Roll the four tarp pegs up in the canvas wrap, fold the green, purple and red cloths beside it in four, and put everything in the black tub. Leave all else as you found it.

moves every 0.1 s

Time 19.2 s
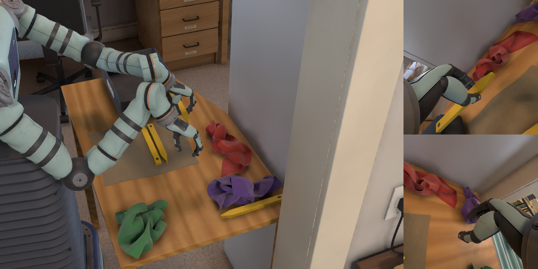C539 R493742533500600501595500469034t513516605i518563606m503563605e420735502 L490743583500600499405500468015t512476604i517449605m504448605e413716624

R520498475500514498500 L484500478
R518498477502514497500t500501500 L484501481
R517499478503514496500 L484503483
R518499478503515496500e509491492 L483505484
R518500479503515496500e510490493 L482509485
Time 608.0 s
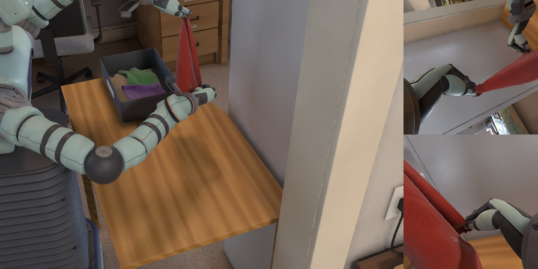C539 R506719579496537593600494507000t513537605i519542605m502539605e445700474 L492660586557555561426501567000t510463605i518462604m506458607e417647640

R502493485489497498500 L491502507501505498500
R500492485489496498500 L492502507500505498500
R498492485488496499500 L492503507500505498500
R498492484488497498500 L492503508501505498500
R498491482488497497500 L492504508501505498500
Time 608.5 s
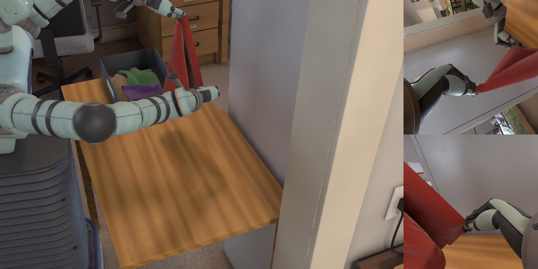C539 R507716570491553584599493515000t513537605i519542605m502538605e442669477 L489662589564552557432503574000t510463605i518462604m506457607e416649649

R498489481487496497500 L492504507501505498500
R498489482487496497500 L492505506501505498500
R498489484487496497500e489468522 L492506505501505498500
R499488484487496497500e491480512 L491507503501505498500
R499487485487496497500e493488504 L490508503501505498500e496504512
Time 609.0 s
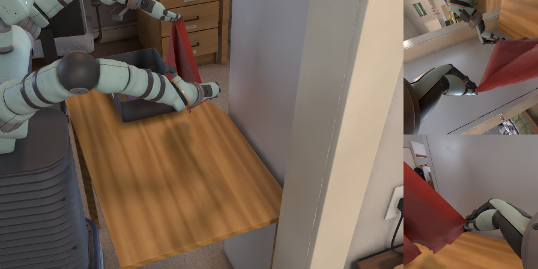C539 R507711560490571570597491524000t513538605i519542606m502538605e435646488 L485666592571548551440504580000t510463605i518462604m506457607e414652657

R500486485487495496500e494492499 L489509502500505498500
R500484485486495496500e494493498 L487510501500505498500
R499482485486495495500e493493498 L487511500501505499500
R498481485486494494500e492493498 L487513500501504499500
R497480485486494494500e492493498 L487513499501504498500
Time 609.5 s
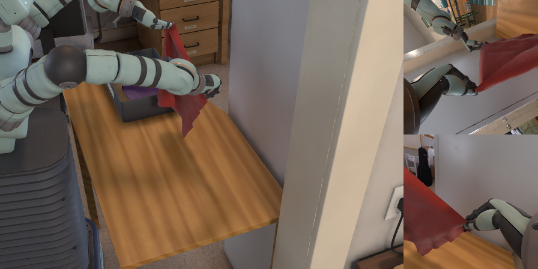C539 R507702550491588547593490536000t513538605i519542606m502538605e430641485 L479673592578545544449505586000t510463605i518462604m506457607e412655663

R496478485486494494500e492493498 L488514498501505498500
R495477486486494494500e492493498 L488516497501505498500
R495477488487494493500e492492499 L489516496501505498500
R494477490487493493500e492492500 L490516495501505498500
R493478492487493493500e492493500 L490516495501505498500
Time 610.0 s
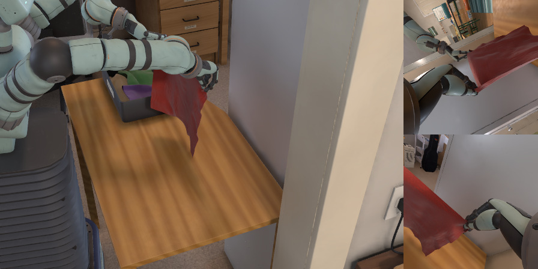C539 R506691542499597523587489549000t513538605i519542606m502538605e424636484 L473682589584540537457505590000t510463605i518462604m506457607e413660666

R492479493488493493500e492493500 L491517494501505498500
R492479495489493493500e492494500 L491517492501505498500
R492479498489492492500e494496500 L491517490501505498500
R492479500489492492500e496498500 L490518488501505498500
R493479502489492492500e498498500 L489517486501506498500
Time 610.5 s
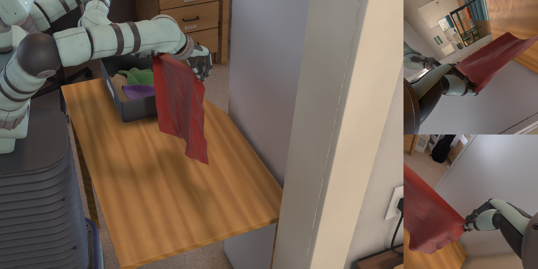C539 R503682539510599505578489561000t513539605i519542606m502538605e418633482 L470691585588537531465505594000t510463605i518462604m506457607e417666665

R493480504489491492500e499498501 L489517484500506498500
R493480506489491492500e500498502 L490516482500505498500
R492481508490491492500e500499502 L491516481501505498500
R491482508491491492500e499499501 L491515481501505498500
R489484509491491492500e499500499 L493513482501505498500
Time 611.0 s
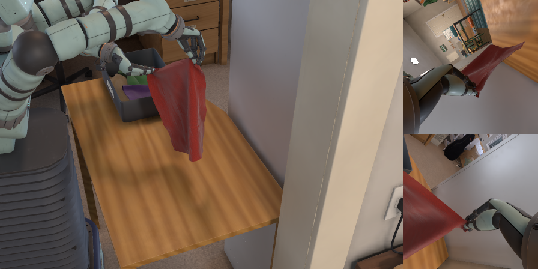C539 R500671541525596488566492575000t513539605i519542606m502538605e417632482 L465701575592533522475505597000t510463605i518462604m506457607e423673659

R488486510491491491500e499501498 L494511482501505498500
R488488510492491491500e499501498 L496510484501505498500
R487490509493492492500e500502497 L497509487501505498500
R487491508494492492500e500503495 L498507489501506498500
R487492508494492491500e500504494 L499506490501506498500
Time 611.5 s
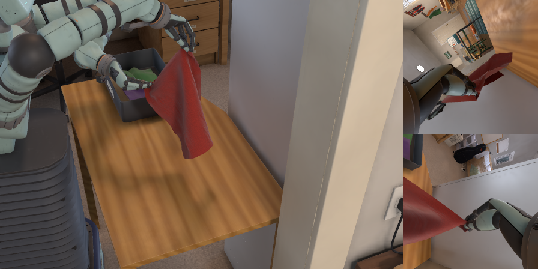C539 R495665545543588479552495585000t513539605i519542606m502538605e415632480 L463707566595529514484504599000t510463605i518462604m506457607e426678654

R487493508494492491500e501504494 L499505491501505498500
R487493507494492491500e501505493 L500504492501505498500
R486494506495492491500e502506493 L501504492501505498500
R486495506495493492500e502507492 L501504493501505497500
R487495506496493492500e502507493 L501503494500505497500
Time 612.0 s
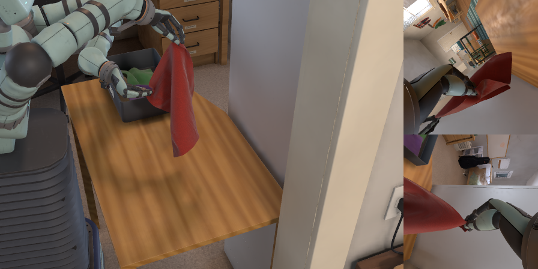C539 R488662549562575478536497593000t513539605i519542606m502538605e415635475 L464710560597524504495502600000t510463605i518462604m506457607e427681652

R487496505496493491500e502508492 L501502494500505498500
R487497504496493491500e503509491 L502501495501506498500
R488497504496493492500e503509491 L502501495501506498500
R489497503497493492500e504509492 L501501496501505498500
R489498503497493492500e504510491 L501501497501505498500
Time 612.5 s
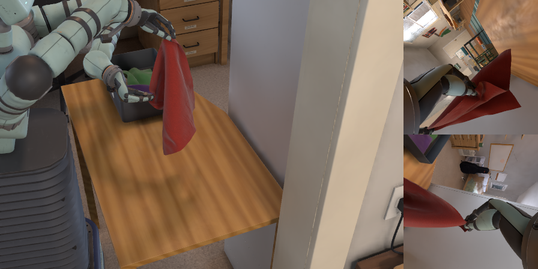C539 R483660551575564482525499597000t513539605i519542606m502538605e415640470 L466712557598521496504501600000t510463605i518462604m506457607e427682653

R490498503497493492500e504511492 L501500498501505498500
R492499502498493493500e504511493 L501500498501505498500
R495498501499496496500e502507496
R497498501
hold
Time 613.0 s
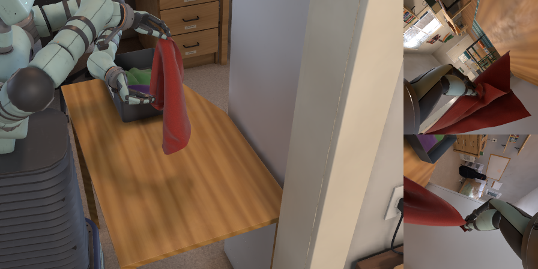C539 R480660552583555488514500599000t512539605i519542606m502538605e416644466 L467713555598518489511499599000t510463605i518462604m506457607e427682654

hold
hold
hold
hold
hold
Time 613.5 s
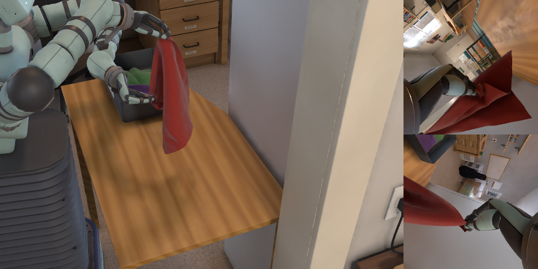C539 R480660552583555488515500599000t512539605i519542606m502538605e416644466 L467712555598518489511500599000t510463605i518462604m506457607e427682654

hold
hold
hold
hold
hold
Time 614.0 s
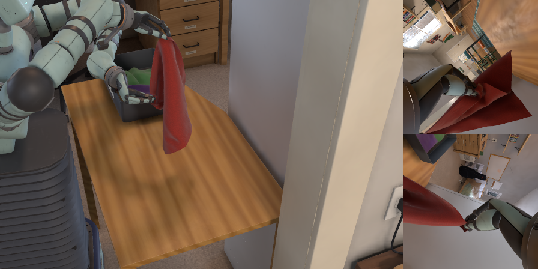C539 R480660552583555488515500599000t512539605i519542606m502538605e416644466 L467712555598518489511500599000t510463605i518462604m506457607e427682654

hold
hold
hold
hold
hold
